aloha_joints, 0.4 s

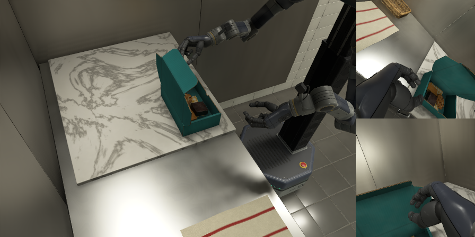R joints 28 37 -51 96 -8 -46 89, 664 -100 203, 68 54 -50, 73 -58 36, 14, tips 15 32 125, 24 61 126, 6 61 126, -10 40 66, -21 39 60. L joints 56 36 -43 105 54 -76 79, 556 221 189, 37 -86 -35, -74 -50 44, 23, tips 15 -28 124, 24 -66 125, 6 -66 125, -10 -41 66, -22 -39 60. Torso joints 649. Base. Camera 1084 751 986, -27 -57 -77, -92 40 2
[0.984, 0.636, -0.743, 1.827, 0.939, -1.325, 1.374, 0.23, 0.015, -0.028, 0.124, 0.024, -0.066, 0.125, 0.006, -0.066, 0.125, -0.010, -0.041, 0.066, -0.022, -0.039, 0.060, 0.485, 0.649, -0.894, 1.670, -0.141, -0.808, 1.548, 0.15, 0.015, 0.032, 0.125, 0.024, 0.061, 0.126, 0.006, 0.061, 0.126, -0.010, 0.040, 0.066, -0.021, 0.039, 0.060, 0.649, 0.000, 0.000, 0.000]

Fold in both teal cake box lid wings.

[0.814, 0.748, -0.698, 1.629, 0.978, -1.253, 1.478, 0.24, 0.015, -0.028, 0.124, 0.024, -0.066, 0.126, 0.006, -0.066, 0.125, -0.010, -0.041, 0.066, -0.021, -0.040, 0.059, 0.544, 0.749, -0.779, 1.608, 0.371, -0.955, 1.527, 0.15, 0.015, 0.032, 0.125, 0.024, 0.060, 0.126, 0.006, 0.061, 0.125, -0.010, 0.040, 0.065, -0.021, 0.039, 0.060, 0.649, 0.000, 0.000, 0.000]
